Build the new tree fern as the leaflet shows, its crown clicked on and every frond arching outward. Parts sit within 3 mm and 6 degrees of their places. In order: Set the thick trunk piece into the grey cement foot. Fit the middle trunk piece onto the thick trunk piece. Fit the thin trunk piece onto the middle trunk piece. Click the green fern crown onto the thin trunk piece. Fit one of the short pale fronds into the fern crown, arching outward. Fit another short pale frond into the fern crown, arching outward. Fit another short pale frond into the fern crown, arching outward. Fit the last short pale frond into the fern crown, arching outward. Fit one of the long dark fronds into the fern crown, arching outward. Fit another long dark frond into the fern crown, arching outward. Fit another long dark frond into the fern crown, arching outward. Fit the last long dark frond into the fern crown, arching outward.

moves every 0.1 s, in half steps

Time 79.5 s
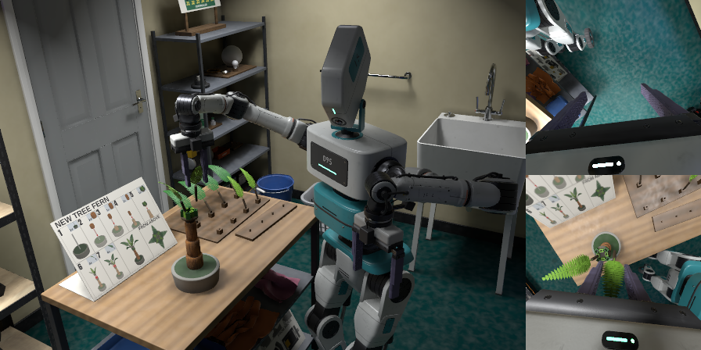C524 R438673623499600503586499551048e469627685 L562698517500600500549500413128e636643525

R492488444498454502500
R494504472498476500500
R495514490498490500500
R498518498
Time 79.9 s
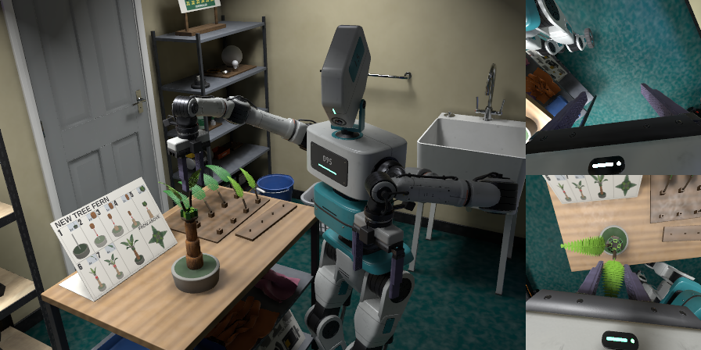C524 R437673615499600502572499570048e470628677 L562698517500600500549500413128e636643526

R500514500
hold
hold
hold
R500502502
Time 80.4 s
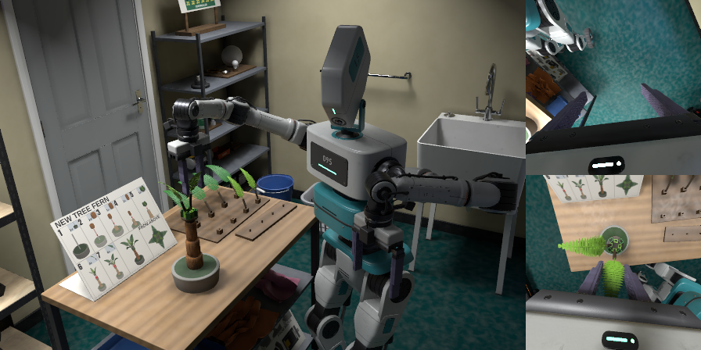C524 R437674615498600502572500570048e470629677 L562698517500600500549500413128e636643526

R500506502
R500512500
R500516500
R500520500
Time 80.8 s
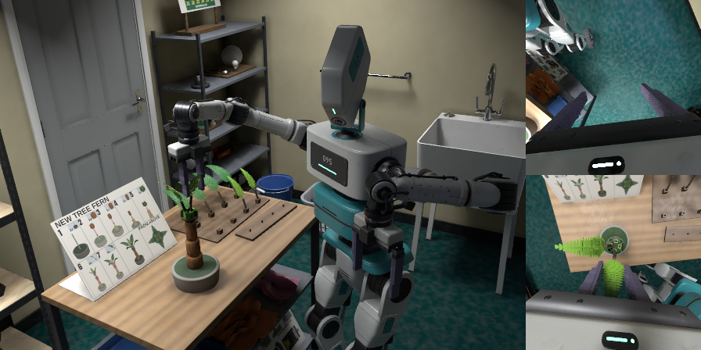C524 R437677615499600502572500570048e469630678 L562698517500600500549500413128e636643526

R500522500
R500522500
R500518500
R500510500
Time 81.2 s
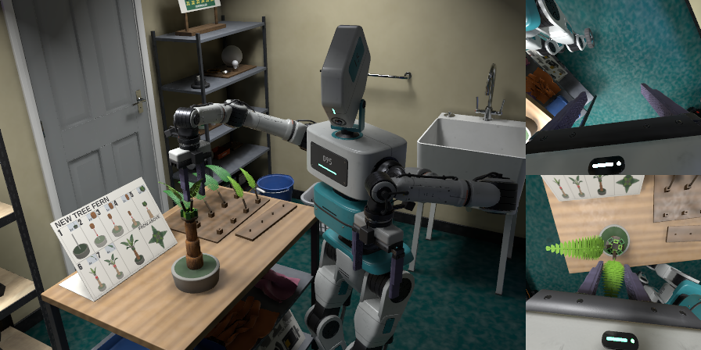C524 R437681615498600502572500570048e468632680 L562698517500600500549500413128e636643526

R500504500
hold
hold
R500500500500500500513
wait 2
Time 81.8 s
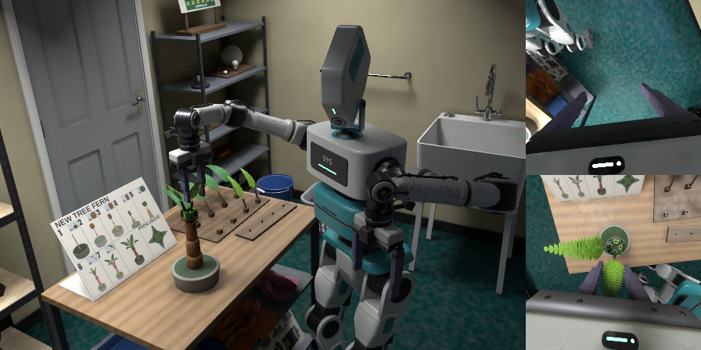C524 R437682615498600502572500570048e468633680 L562698517500600500549500413128e636643526

hold
hold
hold
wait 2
R500460500e513476489
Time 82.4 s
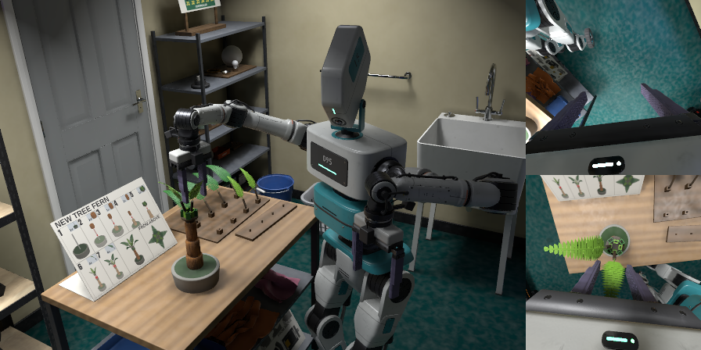C524 R437681615499600502572499570061e468633680 L562698517500600500549500413128e636643526

R500424500
R502432502
R500464504500502500500
R495486518500512500500
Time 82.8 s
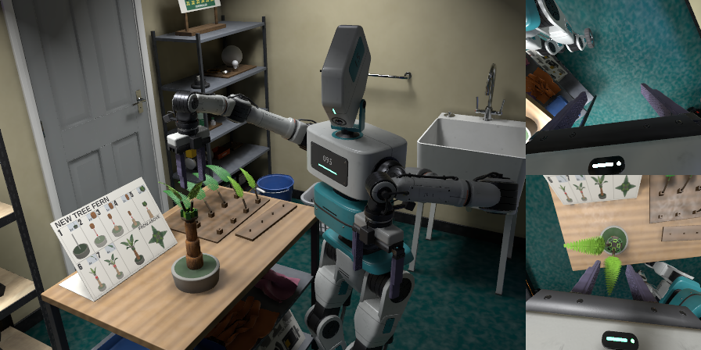C524 R437669616499600502573500568061e471627676 L562698517500600500549500413128e636643526

R493500537500526500500
R491516569498548500500
R491530597498566500500e484508610
R495538613498576498500e493512621
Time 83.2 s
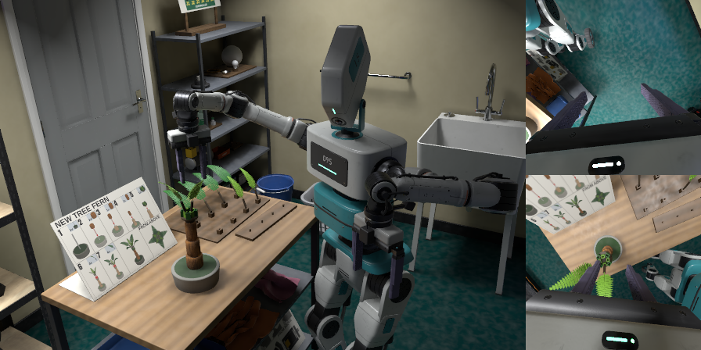C524 R435673633499600501594501534061e468628692 L562698517500600500549500413128e636643526

R499540614498578496500e501520618
R505542614498578496500e509526616
R509544614500578498500e517530611
R515548615500578496500e526534608
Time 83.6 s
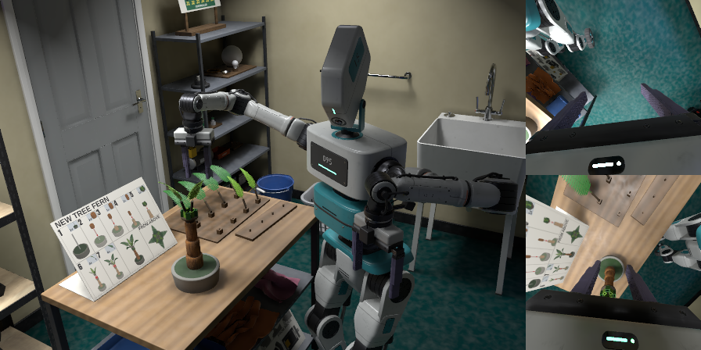C524 R436683658500600499597500475061e470633719 L562698517500600500549500413128e636643525

R519548617500576496500
R523548617502576496500
R529548616502576496500
R533548614502574496500
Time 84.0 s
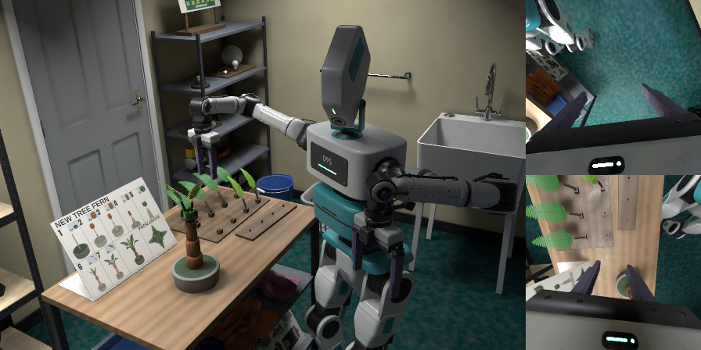C524 R441694684502600498567497425061e479644742 L562698517500600500549500413128e636643525

R537548614502574494500
R541550611502572494500
R545550611502570496500
R547548611504568496500
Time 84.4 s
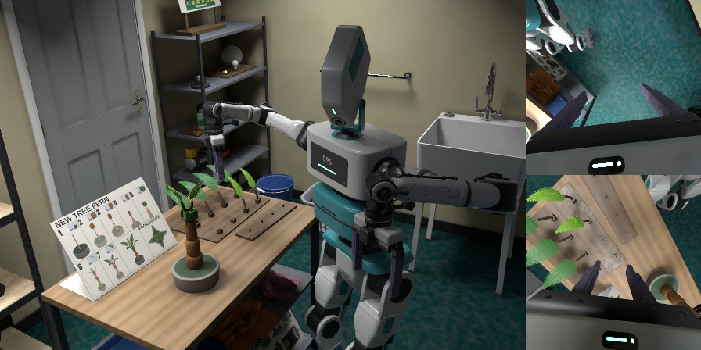C524 R450705709503600497517496402061e495661760 L562698517500600500549500413128e636643525

R550550608504568494500
R552552604504566494500
R554552604504564494500e605544532
R556554600504560496500e612514527
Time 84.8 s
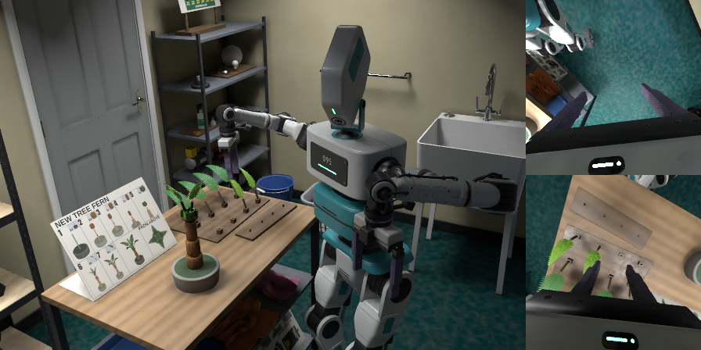C524 R462717732506600496467498405061e516675768 L562698517500600500549500413128e636643525

R551552588504554496500e602488520
R532534556504534498500e565480511 Le500494502
R512516523502512500500e526484504
R500506504
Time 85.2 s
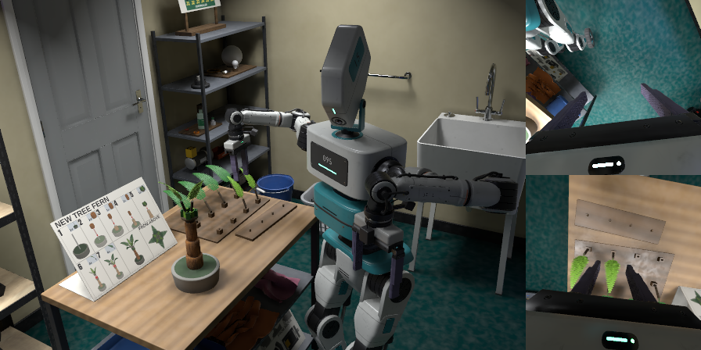C524 R468723742506600496448500414061e532672771 L562698517500600500549500413128e636643526

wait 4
R500500498
hold
hold
hold
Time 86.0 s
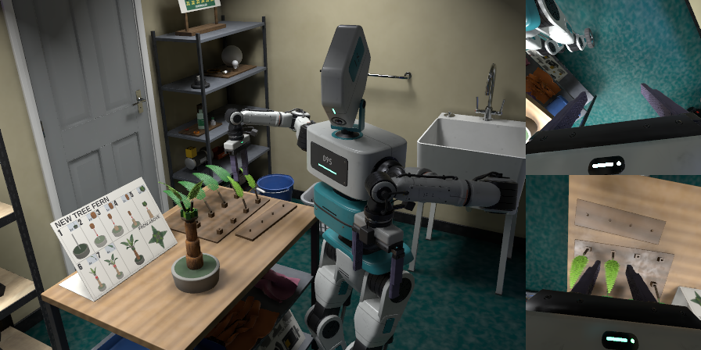C524 R468723742506600496449500414061e532672771 L562698517500600500549500413128e636643526

R488540507500502498500e498480502
R479580512
R483588513
R489574509500500502500
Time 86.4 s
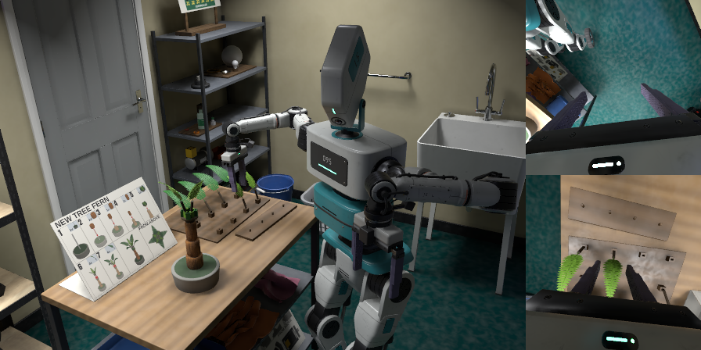C524 R464739744507600496448500415061e530669772 L562698517500600500549500413128e636643526

R496554504
R500534500500500502477
R498516500
R498506500
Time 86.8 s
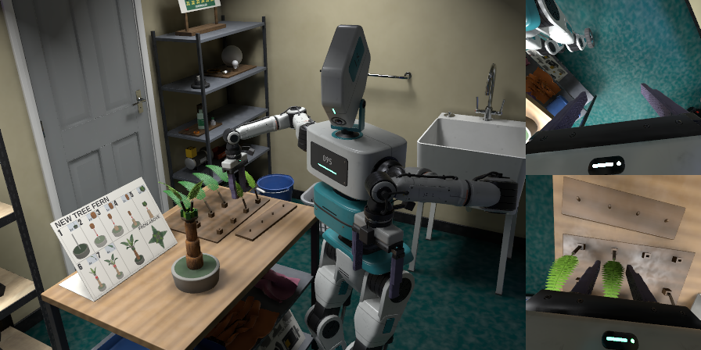C524 R464745744506600496448500415052e530668772 L562698517500600500549500413128e636643526

hold
hold
hold
hold
R500480500
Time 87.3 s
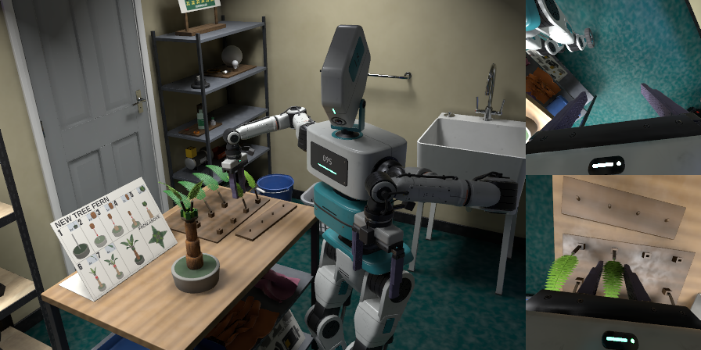C524 R464745744506600496448500415048e530668772 L562698517500600500549500413128e636643526

R500458500
R498448494e500506500
R495448486
R490460469
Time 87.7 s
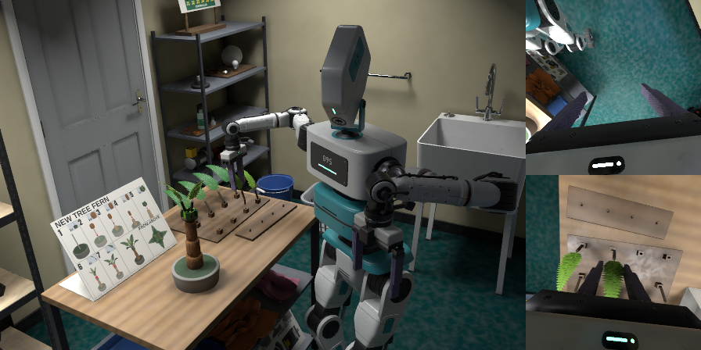C524 R463733742506600496448500415048e530669772 L562698517500600500549500413128e636643526

R489476457
R492488469
hold
hold
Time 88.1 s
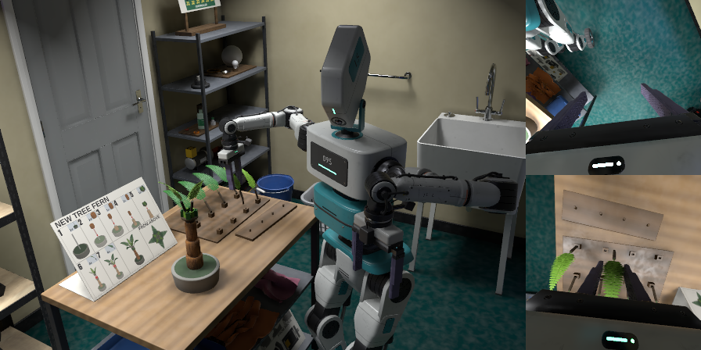C524 R461731737506600496448500415048e525668771 L562698517500600500549500413128e636643526

hold
R495488490
R490474477500502500500
R480454445500504500500
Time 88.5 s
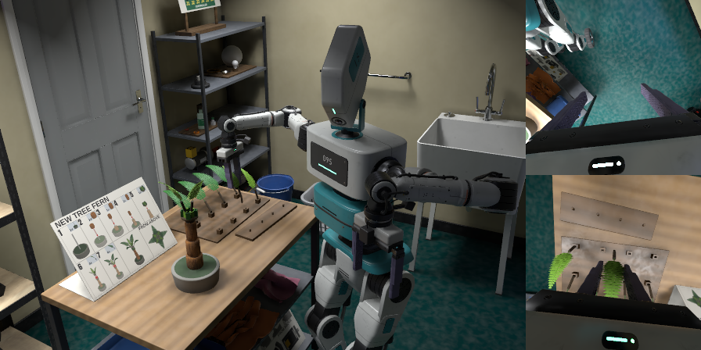C524 R460727733506600496447500415048e523668771 L562698517500600500549500413128e636643526

R469438416500506500500
R462432403502506500500
R460434399500506500500
R462436399500508502500
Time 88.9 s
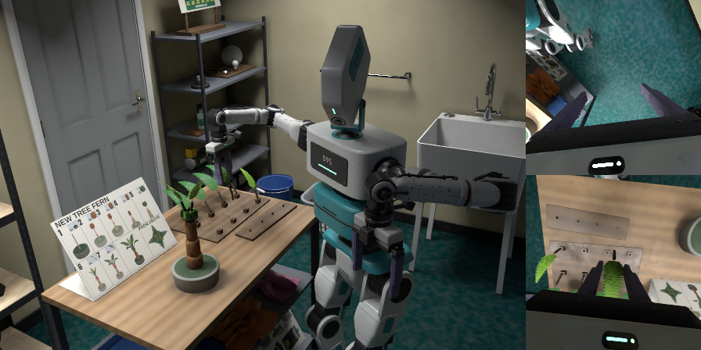C524 R452712711505600497443500418048e504664765 L562698517500600500549500413128e636643526

R462438397500508502500
R460440395498506502500
R460440395498506502500e416462428
R460440395500508502500
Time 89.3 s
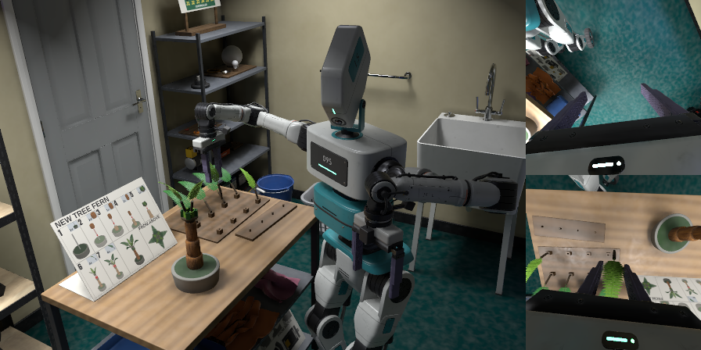C524 R443699688504600497438500421048e484657750 L562698517500600500549500413128e636643526

R460440395500508502500
R460444393500506502500
R460446395500506502500
R460446393500508502500e462440397
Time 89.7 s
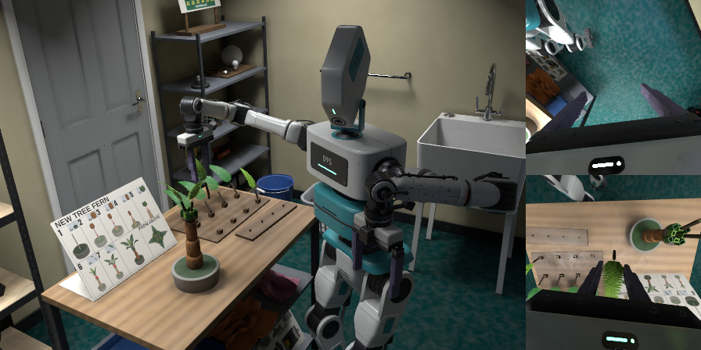C524 R435686664504600497434501425048e469648729 L562698517500600500549500413128e636643526

R458446393500508504500e478426395
R458444393498508504500e485436387
R458450393498506504500e490454376
R458460397500506504500
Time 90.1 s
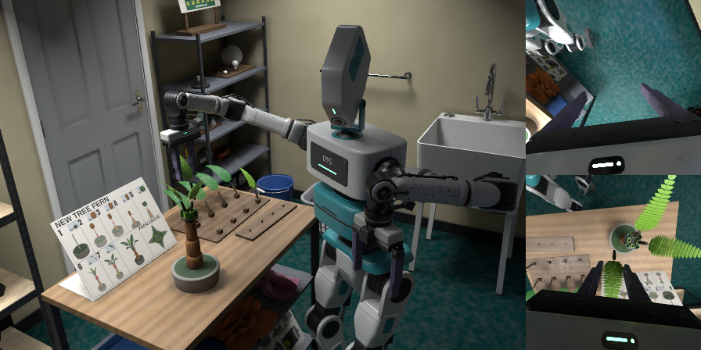C524 R426674640503600498430501429048e466634702 L562698517500600500549500413128e636643526

R461468407500506504500
R475486442
R488502477
R494514498
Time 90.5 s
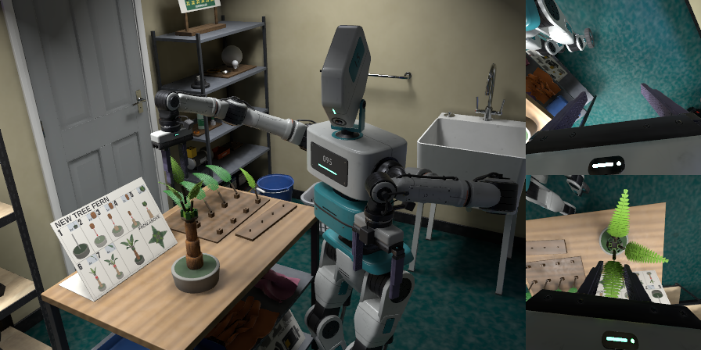C524 R422672629501600498428500431048e467632683 L562698517500600500549500413128e636643526

R498520502
R500514500
R500504500500502500500
R500500500
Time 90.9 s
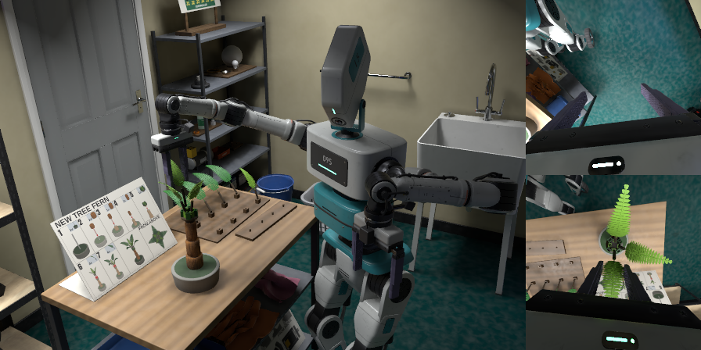C524 R422674629501600498428499431048e467633685 L562698517500600500549500413128e636643526

R500500500500500500500
R500502500
R500504502
R500506504
R500510502
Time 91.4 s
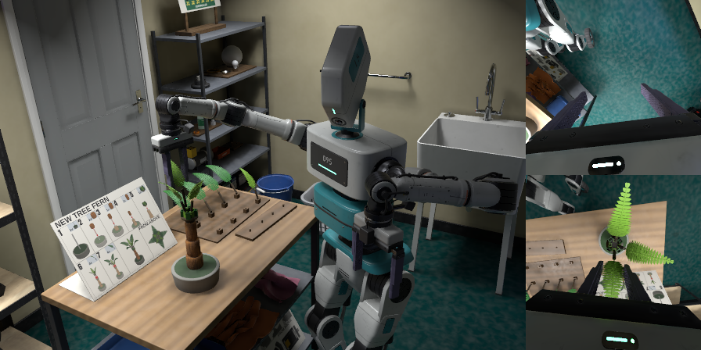C524 R422675630501600498428499431048e466633686 L562698517500600500549500413128e636643526

R500516500
R500522500
R500524500
R500522500
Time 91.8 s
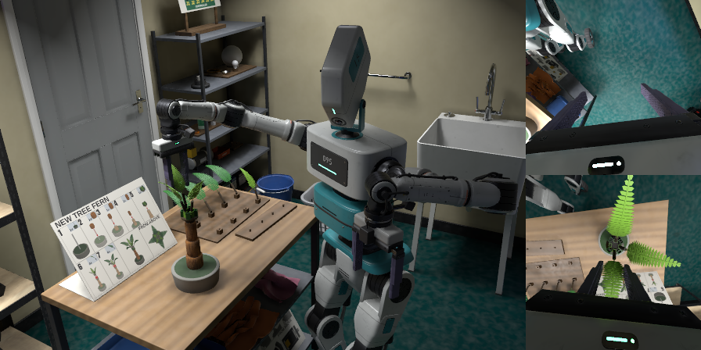C524 R422679630501600498428499431048e465636687 L562698517500600500549500413128e636643526

R500518500
R500510500
hold
hold
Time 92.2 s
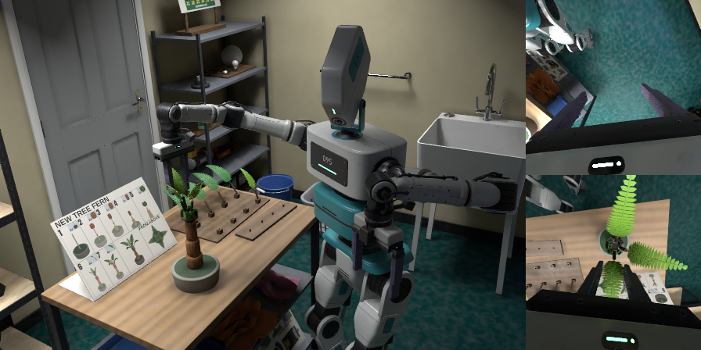C524 R422682630501600498428499431048e465637688 L562698517500600500549500413128e636643526

R500502500500500500513
hold
hold
hold
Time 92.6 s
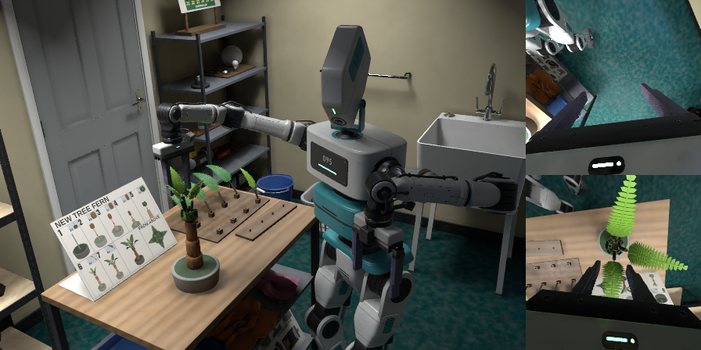C524 R422682630501600497428499431061e465637689 L562698517500600500549500413128e636643526

hold
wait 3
R500458500
R500418498e521458464
R499418486494498504500e522456468
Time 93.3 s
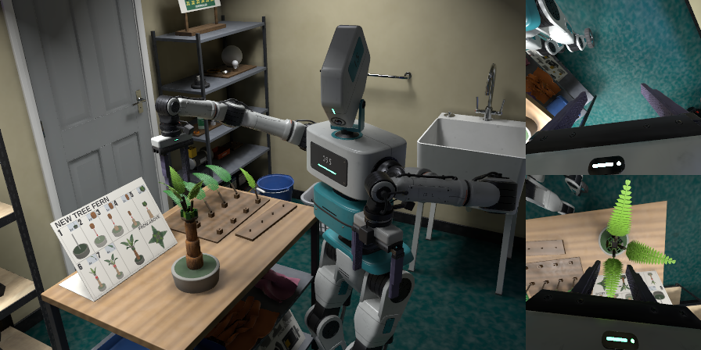C524 R422673630501600497428499431061e467632685 L562698517500600500549500413128e636643526

R498436472489496509500
R492426444475494518500
R492406420464492525500
R499390414458492527500
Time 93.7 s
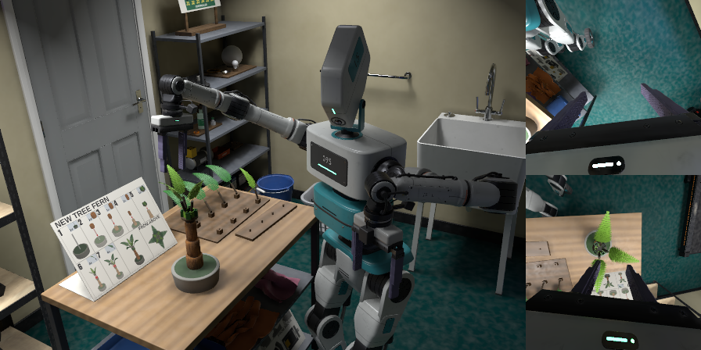C524 R421656618490597479432478430061e470626682 L562698517500600500549500413128e636643526

R504386419458492527500
R509382429458492525500e517468519
R513378437460492523500e519468519
R520374446460492523500
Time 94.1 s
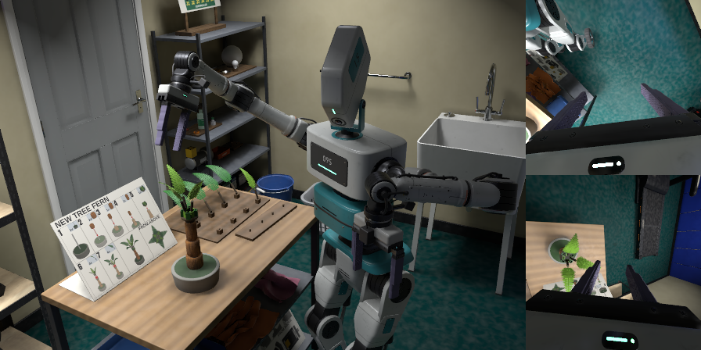C524 R423630602475583450444445438061e474619685 L562698517500600500549500413128e636643526

R524372452460492521500
R527372464459492519500
R532372471461492519500
R538368479461494519500e516480525
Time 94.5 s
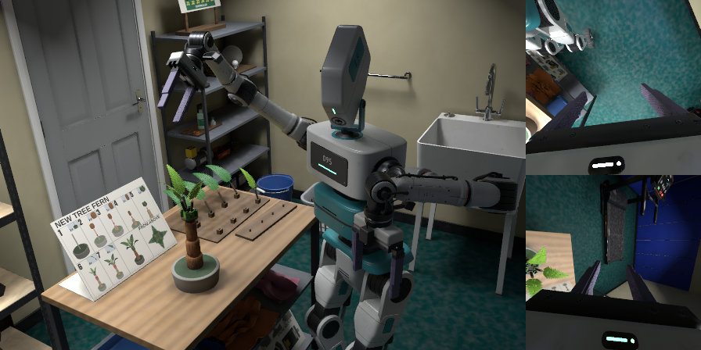C524 R429601594468560426457421455061e477615689 L562698517500600500549500413128e636643526

R543368487461492517500e516480527
R546370496461492517500e512484527
R546374504463492517500e510488525
R549374512463492517500e510490523
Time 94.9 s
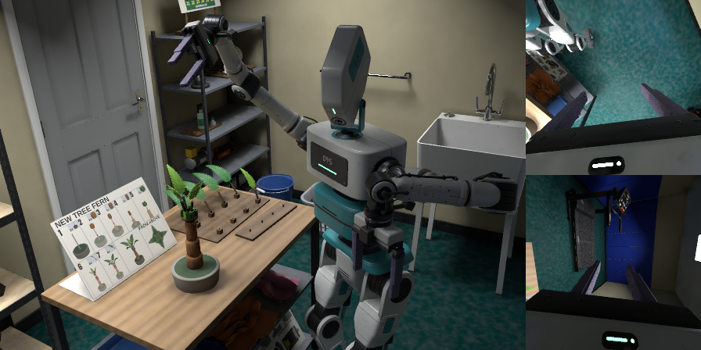C524 R440572592466532411470407478061e480610694 L562698517500600500549500413128e636643526

R554374520463492515500e510490525
R558378528463492515500e510492525
R559380536463492515500e508494525
R560384544465492515500e508494525
